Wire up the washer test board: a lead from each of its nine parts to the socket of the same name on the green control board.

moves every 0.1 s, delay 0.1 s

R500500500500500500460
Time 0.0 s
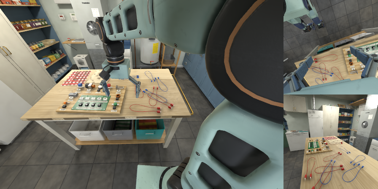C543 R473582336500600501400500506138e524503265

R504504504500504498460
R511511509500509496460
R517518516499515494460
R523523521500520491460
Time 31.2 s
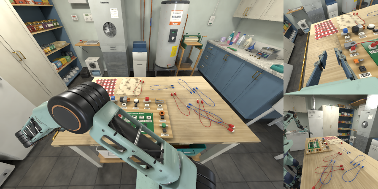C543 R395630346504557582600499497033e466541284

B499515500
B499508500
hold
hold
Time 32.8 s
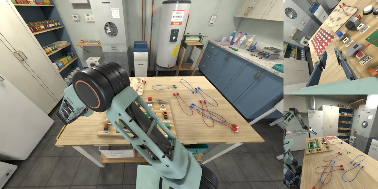C543 R417630371502557582582546466033e476533291

R532500536500514520500
R531500536500514521500
R532500537500514521500
R532500536500514521500
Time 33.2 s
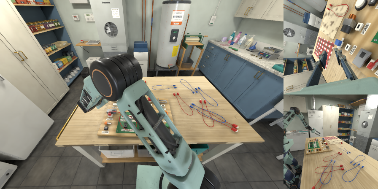C543 R431630387501557582555568452033e484530297

R533500536501515521500
R532501536500514521500
R532501536500514521500
R533501537500514521500
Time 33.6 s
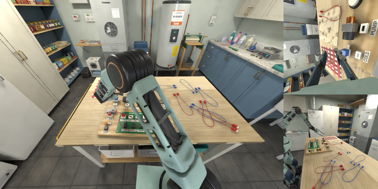C543 R445630403500557582520580444033e490530303

R532502537500514521500
R532503537500514521500
R532504536500514521500
R532504536500514521500
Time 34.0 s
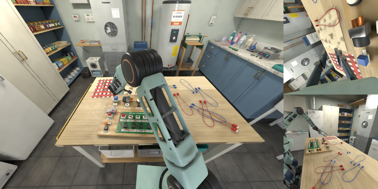C543 R459631420499558582481580443033e497532310

R532504536500514521500
R533504537500515521500
R533505537500514521500
R532506536500514521500
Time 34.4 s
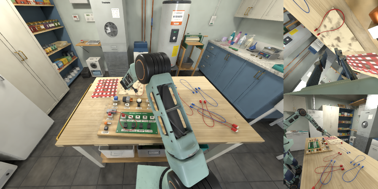C543 R473633436499558582446568451033e506536319

R531505536500514521500
R531505536500514521500
R533506536500514521500
R532506537500514521500
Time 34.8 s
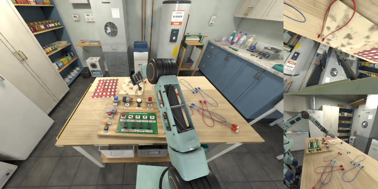C543 R487636452498558582418546466033e516544328

R531506536500513521500
R531506537500514521500
R532507537500514521500
R526514533500511517500
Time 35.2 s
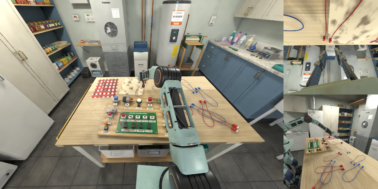C543 R501639467497557582403517485033e524556335

R521521528500509514500
R511524517500505508500
R503521508
R499513503
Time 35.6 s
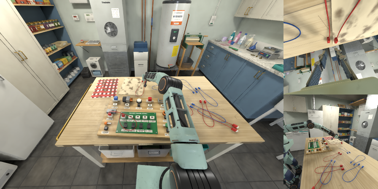C543 R509647477496558582400500496033e532572341

hold
hold
hold
hold
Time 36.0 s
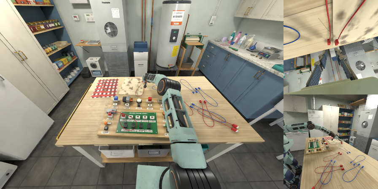C543 R509649478496557582400500495033e531576342

hold
R500511504
R500522508500499500500
R501526508
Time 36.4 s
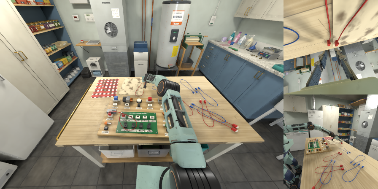C543 R508653479496557582400500495033e531578343

R502521507500499500500
R501515504
R501511502
R499505501
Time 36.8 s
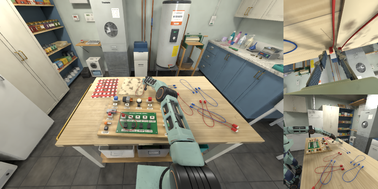C543 R509661481495558581400500494033e532590343

R500501501
hold
R500501500500500500467
hold
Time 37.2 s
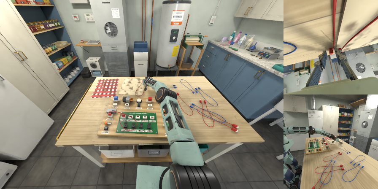C543 R509662481495557582400500494033e531592343

hold
hold
hold
hold
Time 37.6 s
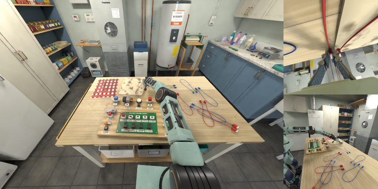C543 R509662481495557582400500494011e531592343

hold
hold
hold
hold
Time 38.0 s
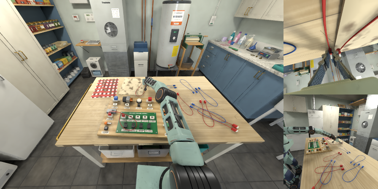C543 R509662481495557582400500494011e531592344

R501501500
hold
hold
R501485500
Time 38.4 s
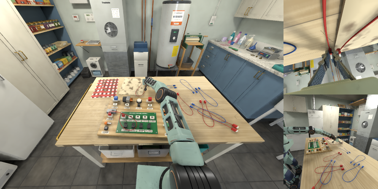C543 R509662481495557582400500494011e531592344

R500470497499500499500
R499461483496497493500
R500466466492495487500e510436490
R503473454490493482500e510436485
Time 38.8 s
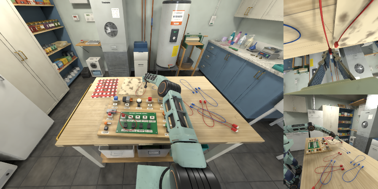C543 R509650476497560580401507491011e533580343

R503479448488492480500
R503482446486491480500
R502481445485490480500
R502482444485489480500
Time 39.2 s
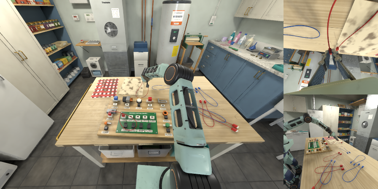C543 R511640454507572569408532476011e536554335

R502483445484489480500
R502485446483489481500e504474482
R502487446483489483500e504477483
R503489446483488484500e501479483
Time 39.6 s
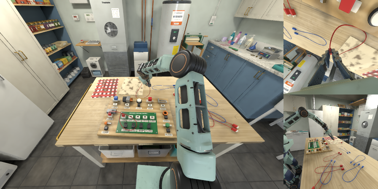C543 R512633431520582553426548453011e537539326

R502490444483488483500e499481484
R502492445482488484500
R503493445481488485500
R503495445481488486500
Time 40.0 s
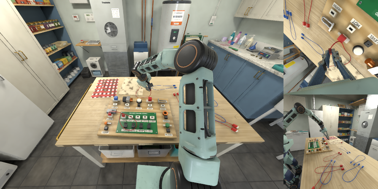C543 R514630407532587537448549430011e537530318

R503497444480487486500
R503499443479487487500
R502500444479488488500e498495494
R502500443479488489500e498496496
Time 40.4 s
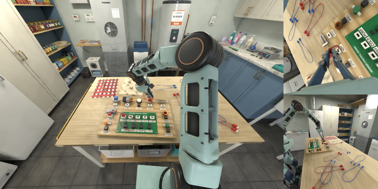C543 R516628382544588519472534410011e536524313

R503501445479488490500e497497497
R503504447479489491500e496500500
R502509451480490492500
R501520469486494495500
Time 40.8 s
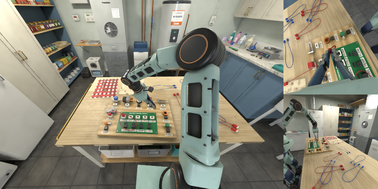C543 R517630359555583502492508401011e535522310

R500529489494498498500
R500524498
R499514499
R499505500
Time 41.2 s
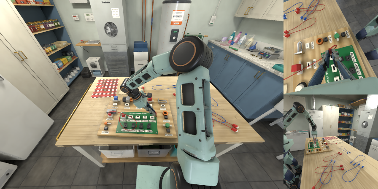C543 R517639353558581497495500400011e533527316

hold
hold
hold
R498503501
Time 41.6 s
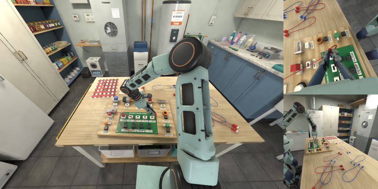C543 R517640354558582497495500400011e532528316

R496505503500500499500
R495507505
R495508505500499499500
R496508503
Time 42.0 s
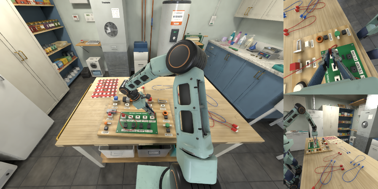C543 R516643355558581497495500400011e531530318

R497507502
R498507501
R500508501
R500507500
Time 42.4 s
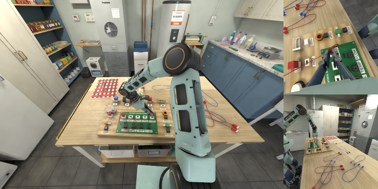C543 R514646356559581498496500400011e529532321

R500506500
R500505500
R500504500
R500505500
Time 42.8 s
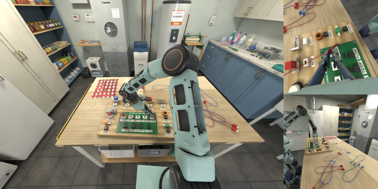C543 R515648356559581497496500400011e529534322

R500507500e501506505
R500509500500500500500
R500512500
R500514500
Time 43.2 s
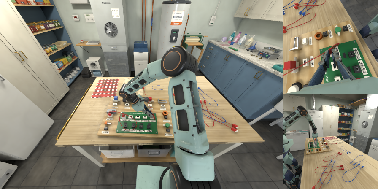C543 R514650356560580498496500400011e529536324

R500516500
hold
hold
R500507500
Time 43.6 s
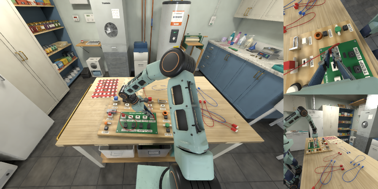C543 R514651357560580498496501400011e528537325

R500503500
R500502500
hold
R500502500
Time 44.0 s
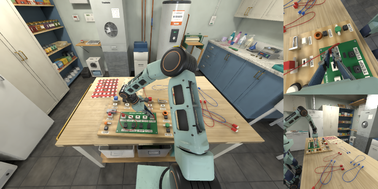C543 R515650356560580498496500400011e528536324

hold
R500500500500500500500
hold
hold
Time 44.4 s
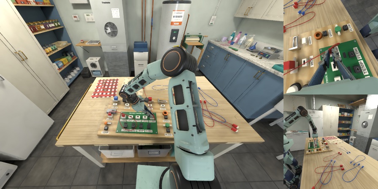C543 R515650356560580498496500400011e528536324

hold
R500500500500500500512
hold
hold
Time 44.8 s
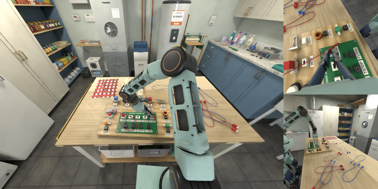C543 R515650356560580498496500400013e528536324

hold
R499500500
R494492501
R488481501
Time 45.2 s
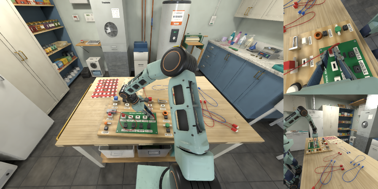C543 R514650356560580498496500400023e528536324

R485468501
R487461500
R491460501
R495468500
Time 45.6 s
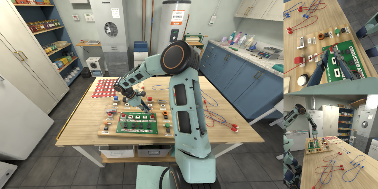C543 R508636356559580498496500400023e527530319

R499482500
R500493500
hold
hold
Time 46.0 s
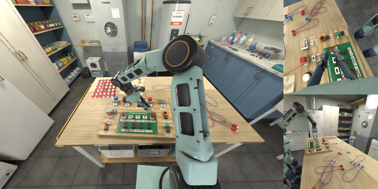C543 R508629356559580498496500400023e527526315

hold
B500497500
B501492500
B502486500
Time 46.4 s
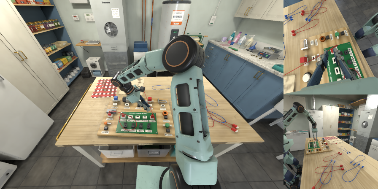C543 R508629356560580498496500400023e527526315

B502480500
B502475500
R500500500 B503470499
B503467499
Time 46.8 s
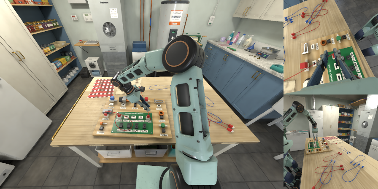C543 R508629356560580498496500400023e525527315

B503465500
B503466500
B503466500
B503469500
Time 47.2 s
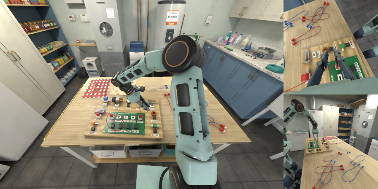C543 R507629356559580498496500400023e525527315

B503472500
B502477499
B502483499
B501489500
